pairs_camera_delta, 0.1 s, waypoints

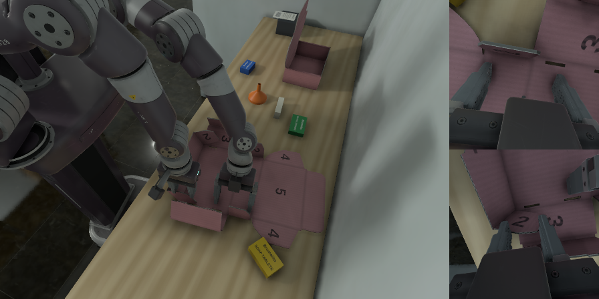R -114 111 702, -2 60 80, 96 23 -15, 42. L 26 158 751, -10 85 52, -97 -21 15, 91. Base. Camera 714, 0 -60 -80

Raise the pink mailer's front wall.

R: position x=+13 y=+7 z=+3 rotation rx=-0.3 ry=+0.9 rz=-0.8 grip=-2 | L: position x=-2 y=+6 z=+9 rotation rx=+0.1 ry=+0.3 rz=-0.2 grip=+1 | base forward=+0 left=+0 turn_left=+0.0
